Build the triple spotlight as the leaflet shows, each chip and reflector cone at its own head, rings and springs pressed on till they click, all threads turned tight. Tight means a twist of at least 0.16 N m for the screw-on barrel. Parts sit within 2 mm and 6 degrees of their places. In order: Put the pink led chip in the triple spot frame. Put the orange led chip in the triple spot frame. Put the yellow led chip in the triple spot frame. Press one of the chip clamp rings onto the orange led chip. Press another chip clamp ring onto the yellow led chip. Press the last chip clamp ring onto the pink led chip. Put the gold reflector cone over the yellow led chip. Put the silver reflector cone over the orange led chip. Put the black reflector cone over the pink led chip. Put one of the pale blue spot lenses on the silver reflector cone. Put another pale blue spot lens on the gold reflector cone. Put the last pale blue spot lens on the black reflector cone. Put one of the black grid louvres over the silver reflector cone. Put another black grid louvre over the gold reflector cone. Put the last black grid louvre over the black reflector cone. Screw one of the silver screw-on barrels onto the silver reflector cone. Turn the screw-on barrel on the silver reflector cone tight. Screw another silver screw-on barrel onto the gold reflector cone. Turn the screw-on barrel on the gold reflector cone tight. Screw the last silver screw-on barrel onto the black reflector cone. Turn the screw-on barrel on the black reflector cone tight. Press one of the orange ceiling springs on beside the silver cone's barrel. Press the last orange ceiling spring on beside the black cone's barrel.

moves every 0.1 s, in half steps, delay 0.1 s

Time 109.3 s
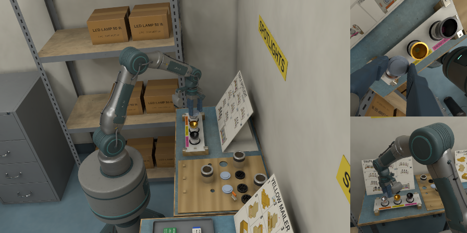C537 R495770612492600494418490444048e436656566

R489506520
R496500505
R498498499
hold
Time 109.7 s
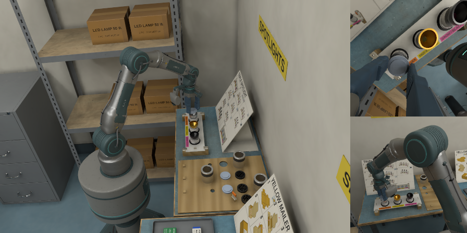C537 R493772618492600495418490444048e436657570

hold
hold
R498496496
hold
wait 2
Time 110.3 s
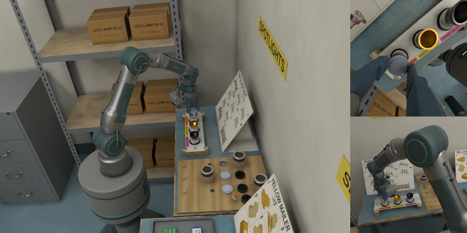C537 R493772618492600495418490444048e436657569

R498500499
R500504500
R500510500
R498512499
R497512497
